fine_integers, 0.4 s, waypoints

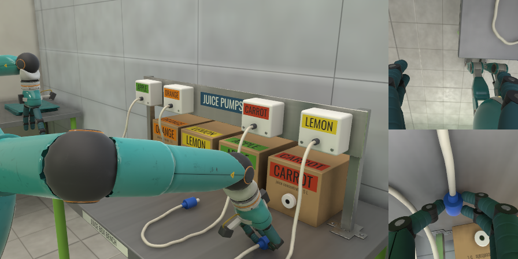R 541 -537 24, 52 2 -86, 12 99 10, 21, tips 0 -19 145, 12 20 147, -12 18 146. L 321 309 140, 0 1 -100, 0 -100 -1, 126, tips 0 75 145, 12 -74 147, -12 -74 147. Base. Camera -28 -938 469, 64 72 -27, 75 -66 1
54143,-53733,2446,1954,25941,835,2116,0,-1945,14464,1151,1951,14654,-1152,1811,14615,32120,30913,14007,-31333,-22,31,12610,0,7515,14544,1151,-7407,14654,-1152,-7407,14654,0,0,0

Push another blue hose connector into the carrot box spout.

53366,-53701,3763,1773,25950,875,3457,0,-2860,14484,1152,2947,14669,-1152,2781,14626,32109,30912,14007,-31425,-33,3,12610,0,7515,14544,1151,-7407,14654,-1152,-7407,14654,-34,-44,3
